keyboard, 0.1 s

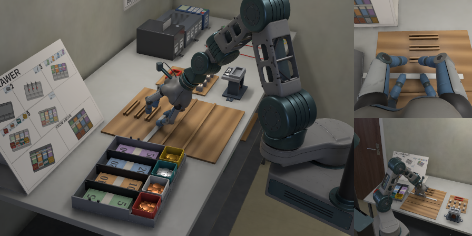R -24 858 1407, -54 81 23, 81 42 42, 52, tips 0 -32 157, 31 0 157, 0 38 159, -39 0 159. Camera 909, 2 53 85, 100 -4 0

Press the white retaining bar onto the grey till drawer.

> r2 x14 middle 0 -1 0 ring 2 0 0
